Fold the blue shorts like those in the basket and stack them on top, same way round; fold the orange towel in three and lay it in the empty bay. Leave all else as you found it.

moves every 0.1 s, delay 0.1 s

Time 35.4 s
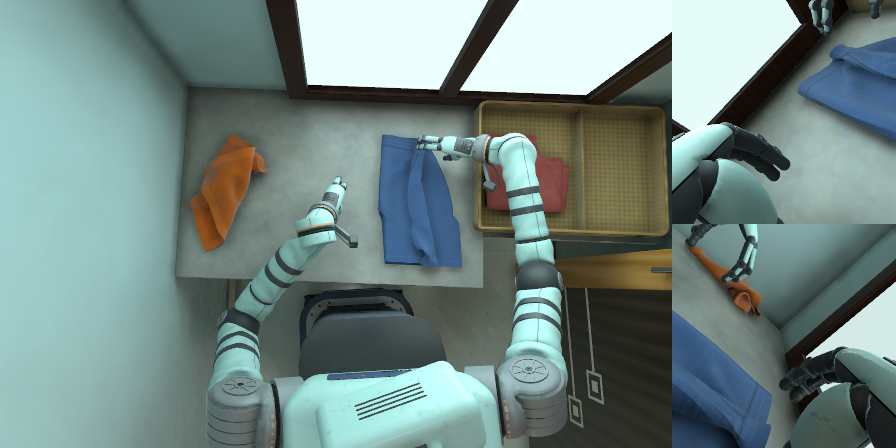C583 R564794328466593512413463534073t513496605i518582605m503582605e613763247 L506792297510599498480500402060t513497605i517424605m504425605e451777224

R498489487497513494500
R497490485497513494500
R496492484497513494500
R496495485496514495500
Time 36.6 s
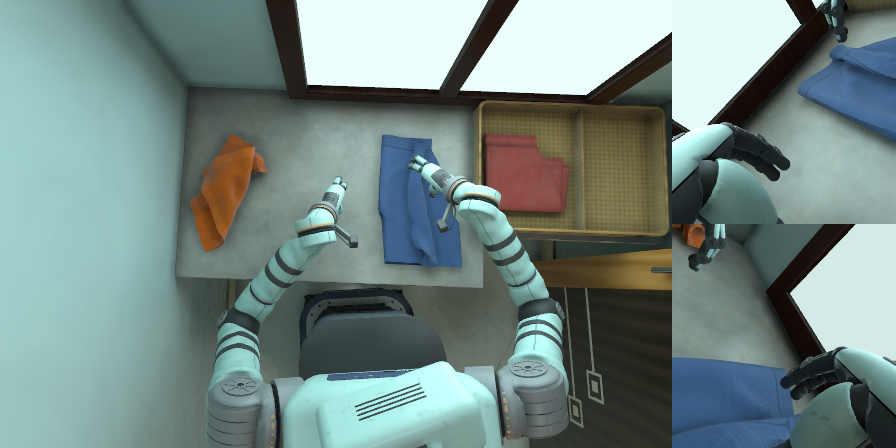C583 R555792309489599507446488584074t513496605i518583605m503582605e614772230 L506792297510599498480500402060t513497605i517424605m504425605e451777224

R485503483495515499500
R484505483495515500500
R483508483495515500500
R484512483496515501500
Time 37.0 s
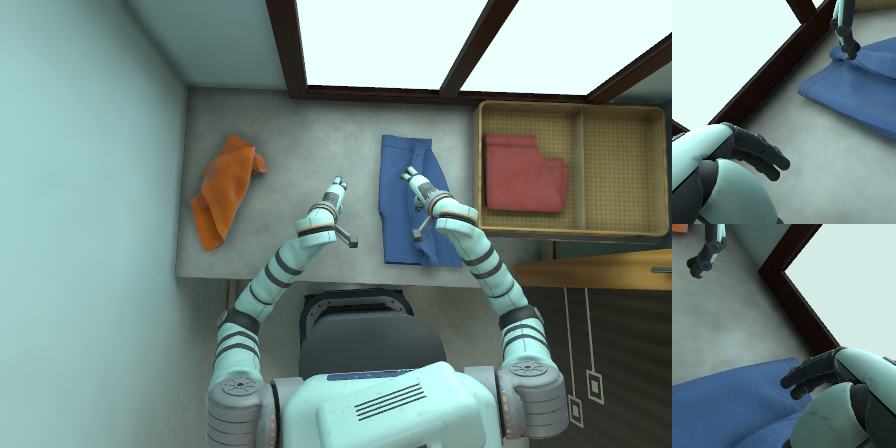C583 R548795302491600502467495594074t513496605i518583605m503582605e604778225 L506792297510599498480500402060t513497605i517424605m504425605e451777224

R485515485496514501500
R489519488496512501500
R493521491497508500500
R497520494499504500500
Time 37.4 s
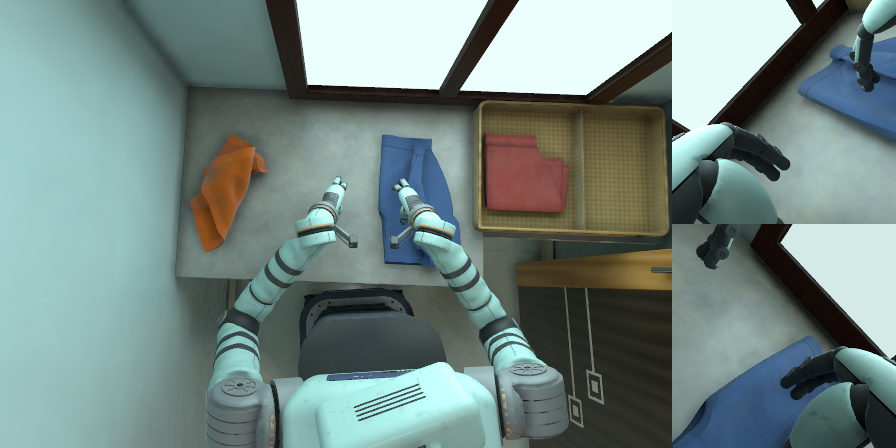C583 R543803296489599498484500599074t513496605i518583605m503582605e596781218 L506792297510599498480500402060t513497605i517424605m504425605e451777224

R499515497
R500507498
R500501499
hold
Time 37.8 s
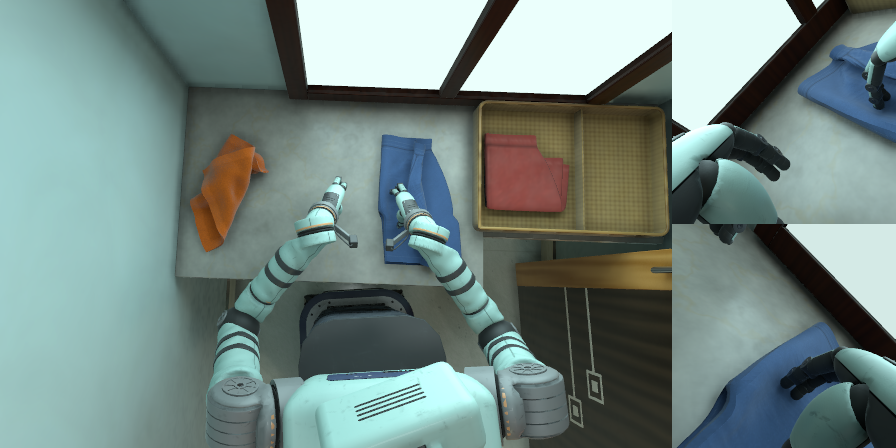C583 R543808296489599498485500599074t513496605i518583605m503583605e596782217 L506792297510599498480500402060t513497605i517424605m504425605e451777224

hold
R503498500
R507498499
R511499499
R514499499
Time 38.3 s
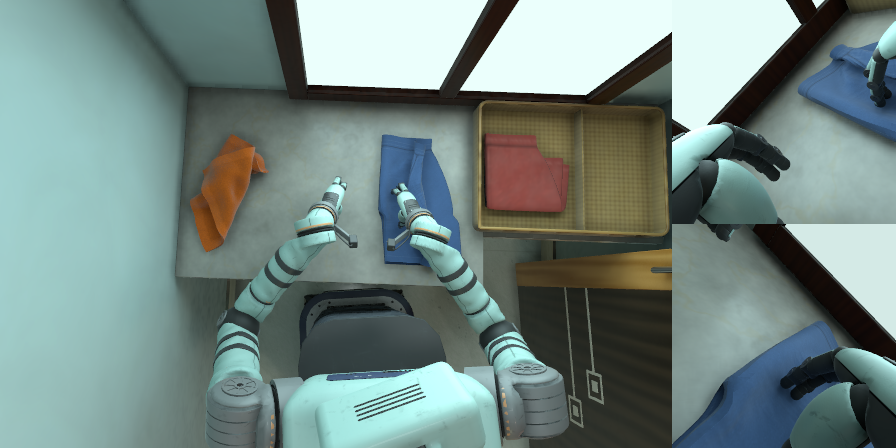C583 R545808296489599498485500599074t513496605i518583605m503583605e598782216 L506792297510599498480500402060t513497605i517424605m504425605e451777224

R514499499
R515499499
R515498499
R515498498500501499500
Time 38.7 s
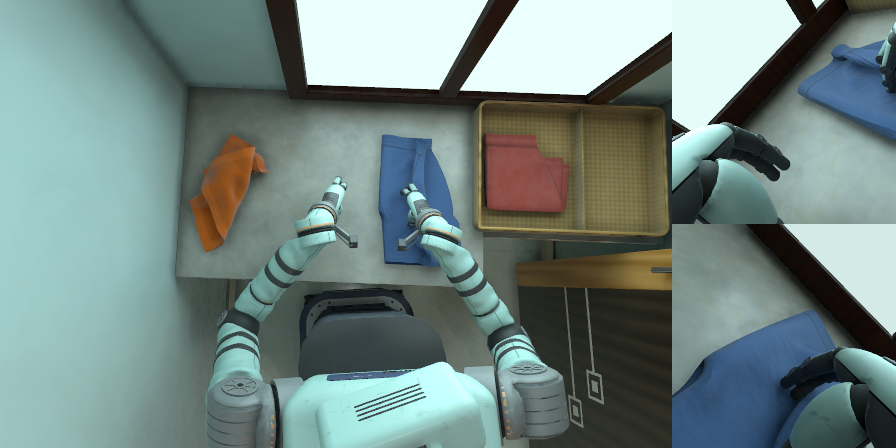C583 R552808296489599498485500599074t513496605i518583605m503583605e603781215 L506792297510599498480500402060t513497605i517424605m504425605e451777224

R515499498
R515499499
R515499499
R515498499
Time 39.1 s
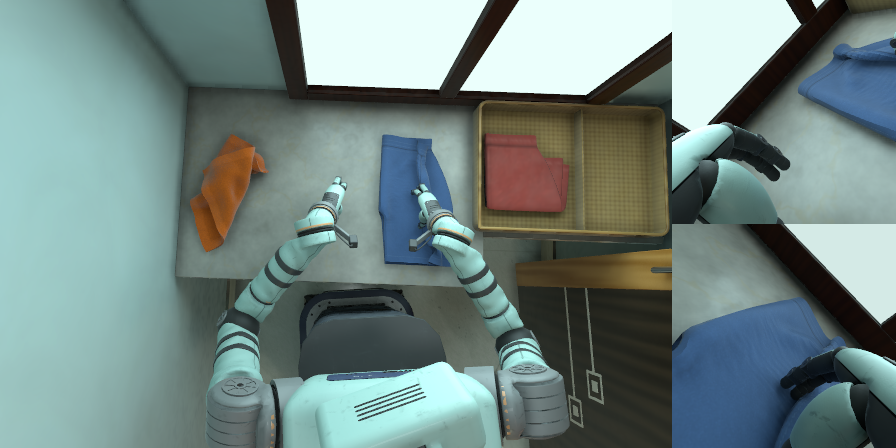C583 R558808295490599498486500599074t513496605i518583605m503583605e607780213 L506792297510599498480500402060t513497605i517424605m504425605e451777224

R515498499
R515498498
R514498498
R514498499
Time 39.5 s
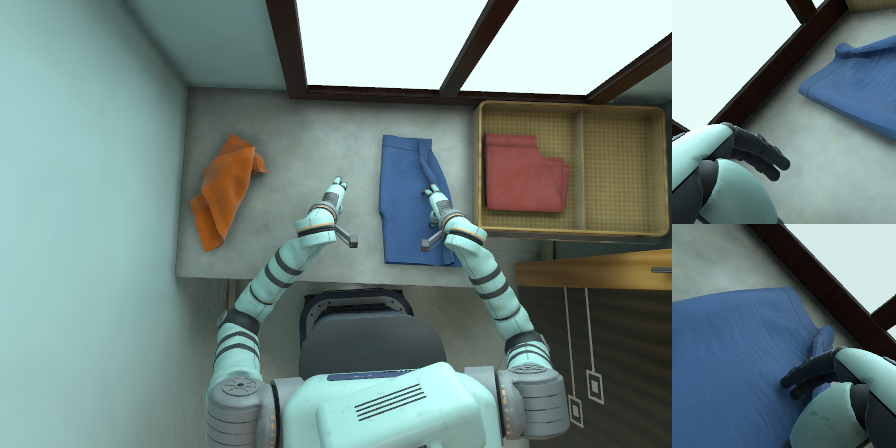C583 R565808295490599498486500599074t513496605i518583605m503583605e612778211 L506792297510599498480500402060t513497605i517424605m504425605e451777224

R515498499
R515497499
R511497499
R508498499
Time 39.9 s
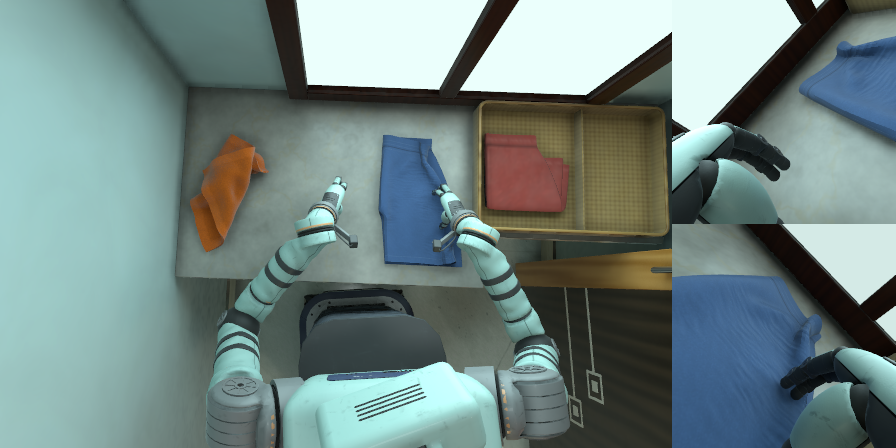C583 R571807295490599498486500599074t513496605i518583605m503583605e616777210 L506792297510599498480500402060t513497605i517424605m504425605e451777224

hold
hold
hold
R497494502
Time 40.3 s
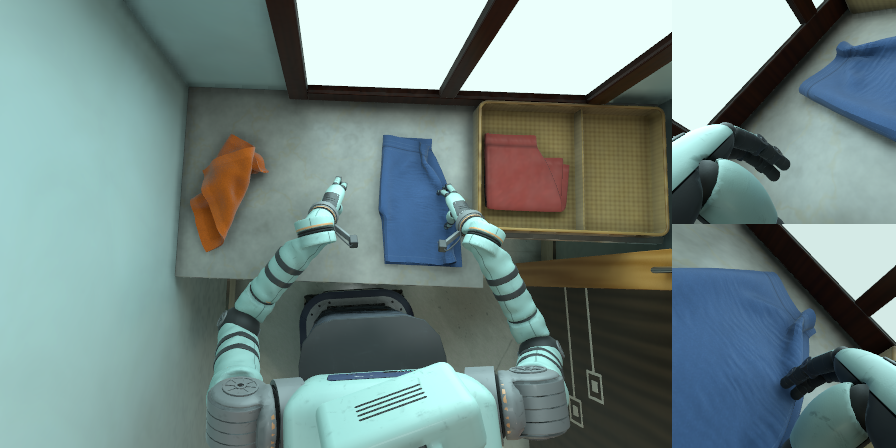C583 R573807295490599498486500599074t513496605i518583605m503583605e617777209 L506792297510599498480500402060t513497605i517424605m504425605e451777224

R494490506
R489489513500499500500
R485490518
R483493521
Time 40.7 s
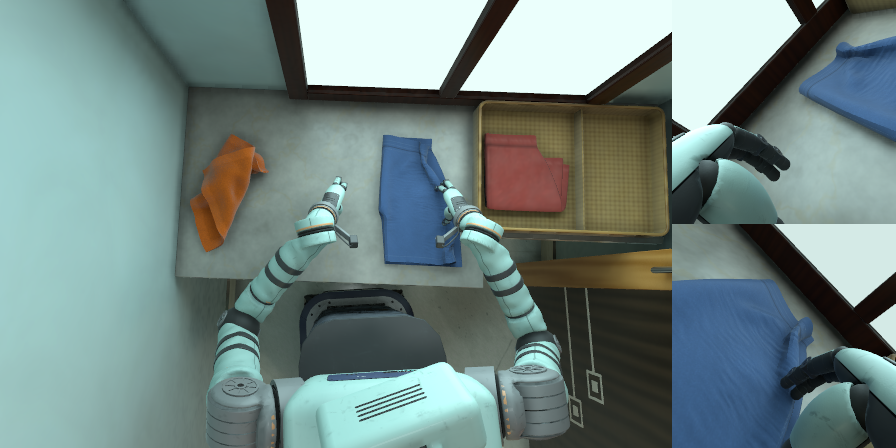C583 R569804299490599498485500599074t513496605i518583605m503583605e614777217 L506792297510599498480500402060t513497605i517424605m504425605e451777224

R483496523
R483498523
R484498523
R484497523
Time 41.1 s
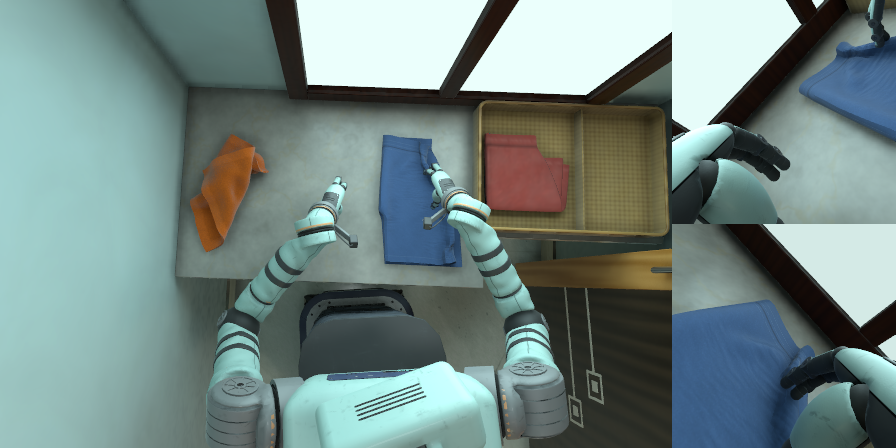C583 R562803310490599498485501599074t513496605i518583605m503583605e607776227 L506792297510599498480500402060t513497605i517424605m504425605e451777224

R484498523
R485503522
R487507520
R491509514
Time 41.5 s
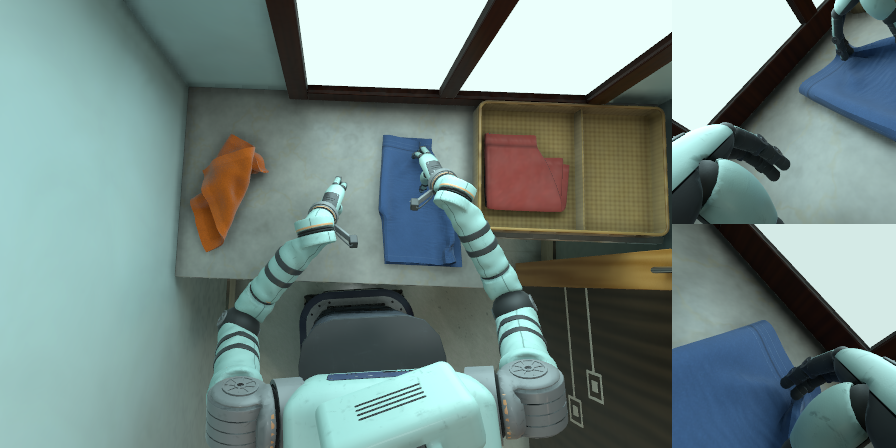C583 R555805321490599498485501599074t513496605i518583605m503583605e601774237 L506792297510599498480500402060t513497605i517424605m504425605e451777224

R495509508
R498505503
hold
hold
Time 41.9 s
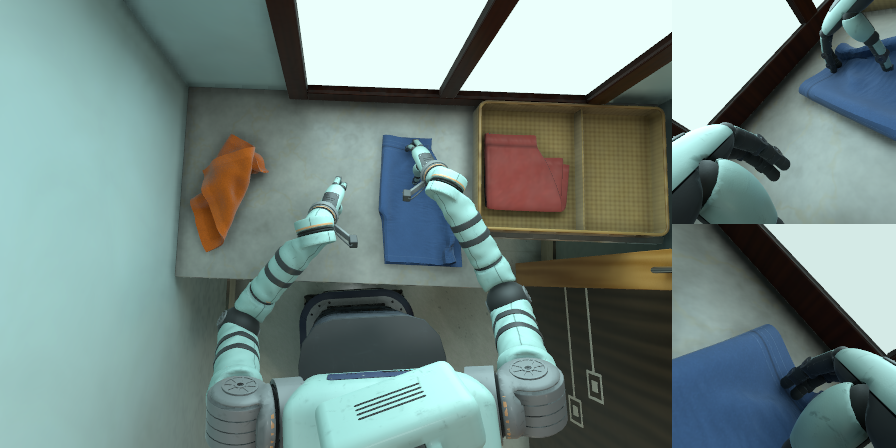C583 R553808324490599498485500599074t513496605i518583605m503582605e599773238 L506792297510599498480500402060t513497605i517424605m504425605e451777224

R502499499
R505499499
R509499499
R512499499
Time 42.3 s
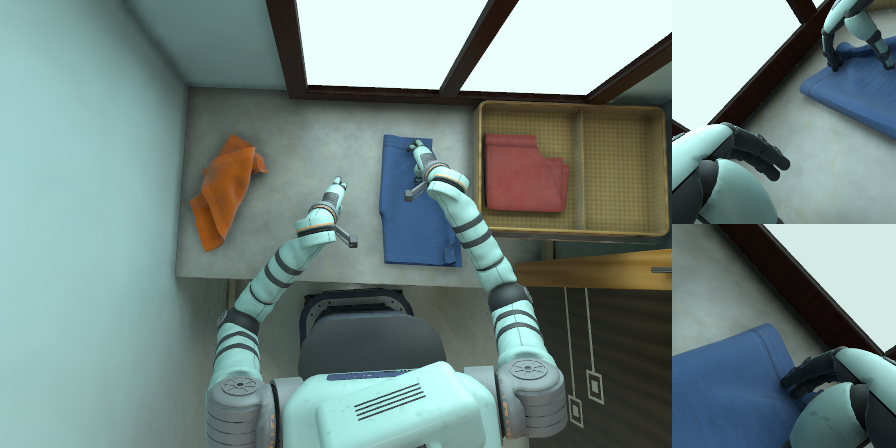C583 R555808324490599498485500599074t513496605i518583605m503583605e601773238 L506792297510599498480500402060t513497605i517424605m504425605e451777224

R514499499
R514499499501501500500
R513499499
R513499499
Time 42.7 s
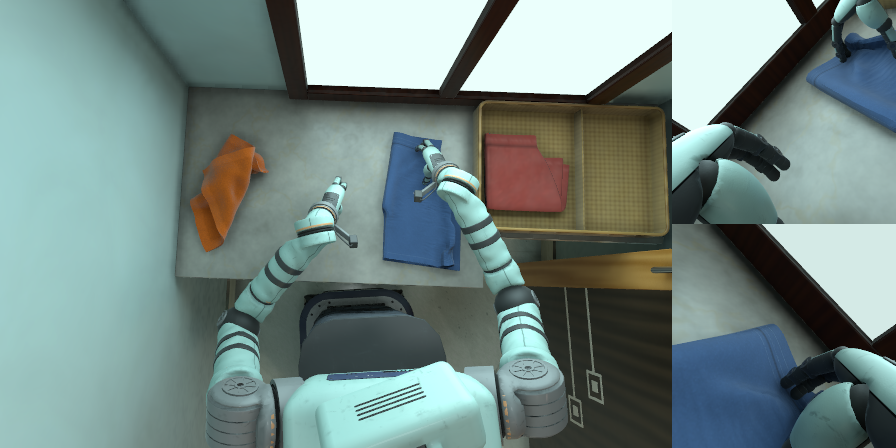C583 R561808324490599499486499599074t513496605i518583605m503583605e604773236 L506792297510599498480500402060t513497605i517424605m504425605e451777224

R513499499e511496500
R513499499
R513498500
R512498500
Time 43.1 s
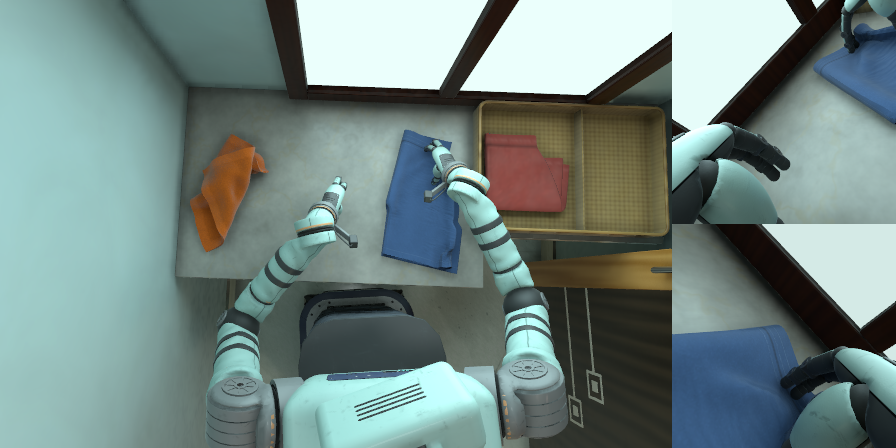C583 R567808324490599499486499599074t513496605i518583605m504583605e609772235 L506792297510599498480500402060t513497605i517424605m504425605e451777224

R510499499
R507499499
hold
R501499499
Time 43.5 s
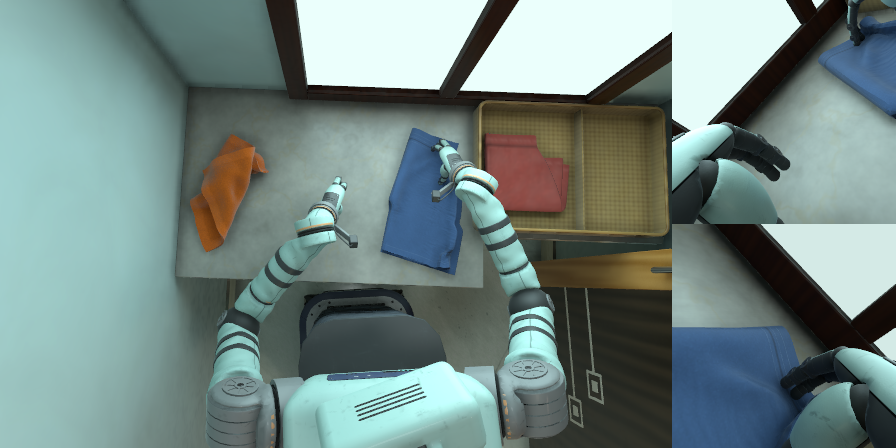C583 R570808324490599499486499599074t513496605i518583605m504583605e611771235 L506792297510599498480500402060t513497605i517424605m504425605e451777224

hold
hold
L507498500500501500500t500503500i500497500m500497500
L516499501500503500500t500507500i500493500m500493500
L526500501500504500500e510496513
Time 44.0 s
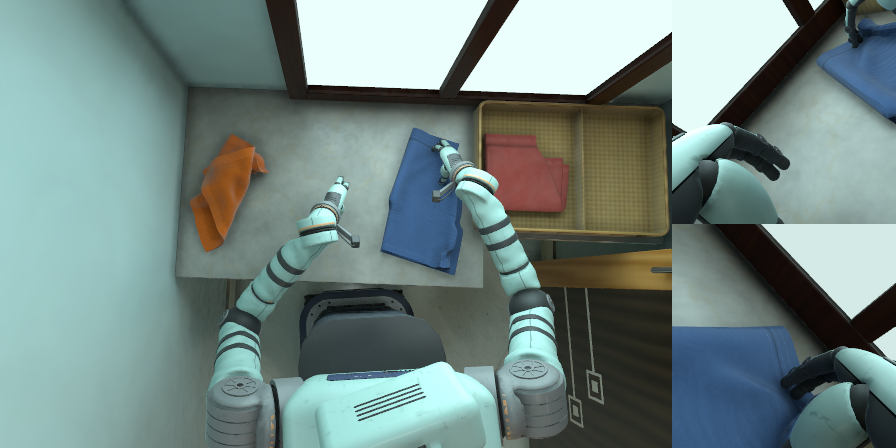C583 R570808324490599499486499599074t513496605i518583605m504583605e611771235 L510792297510599497478500403066t513500605i517421606m504421605e453777226

L532500502501505500500e507491520
L535500502501506500500e506489523
L535502502500507499500e506487525
L534504502500508499500e507486525
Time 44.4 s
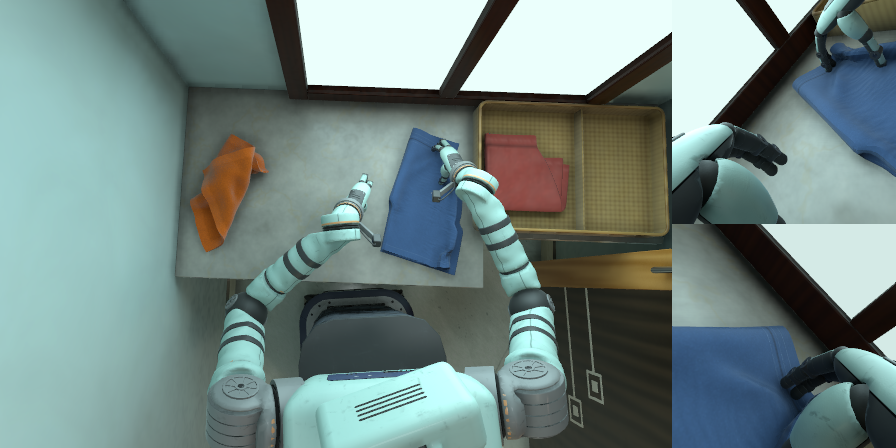C583 R570808324490599499486499599074t513496605i518583605m504583605e611771235 L525794298510599497469500405074t513504605i518417605m504418605e456772235

L533505502500508499500e507483526
L533507502500508499500e507480528
L532510502500508500500e511483523
L528516502500507500500e516491513
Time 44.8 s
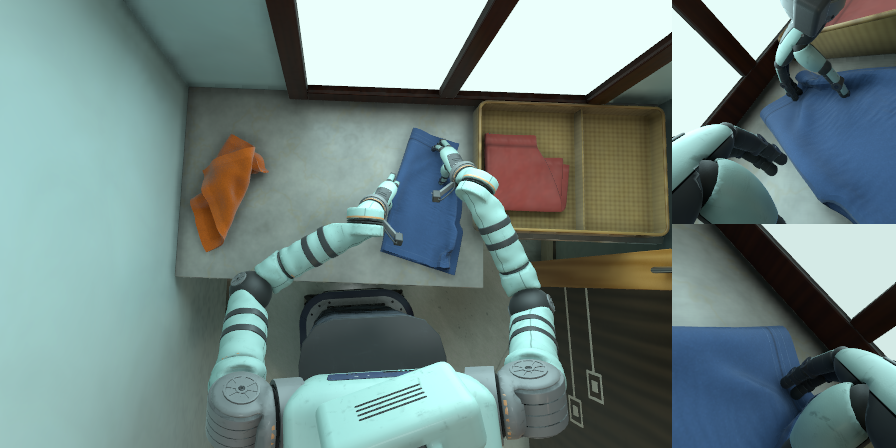C583 R570808324490599499486499599074t513496605i518583605m504583605e611771235 L541799300509600495457500410074t513504605i518417605m504418605e460765246

L523520502500505499500
R500498499 L515519501
L508516500
Rm500500499 L503508500
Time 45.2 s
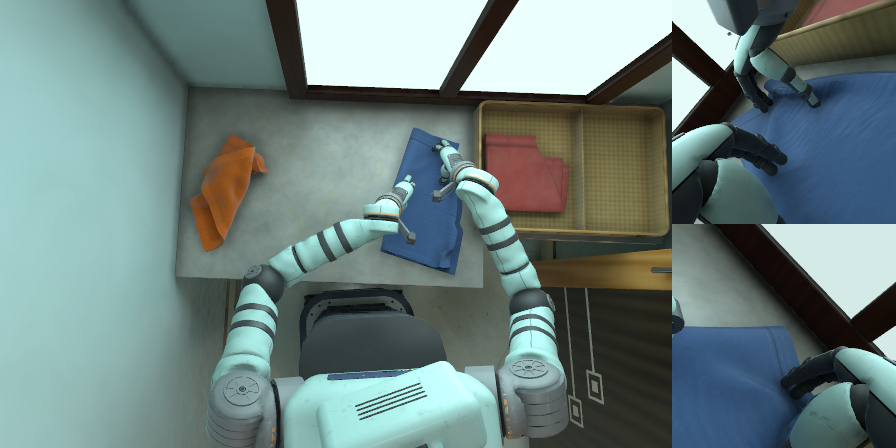C583 R570808324490599499486499599074t513496605i518583605m504583605e611771235 L547806301509599495454500411074t513504605i518417605m504418605e466765247

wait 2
L499499499
Rm500500501
L500500499
Rm499500501
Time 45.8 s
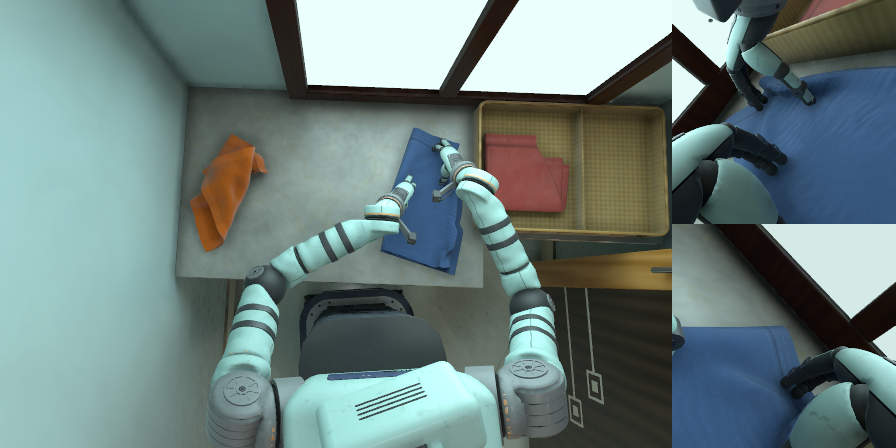C583 R570808324490599499486499599074t513496605i518583605m504583605e611771235 L547807301509599495454500411074t513504605i518417605m504418605e467765247

hold
L499500499
hold
hold
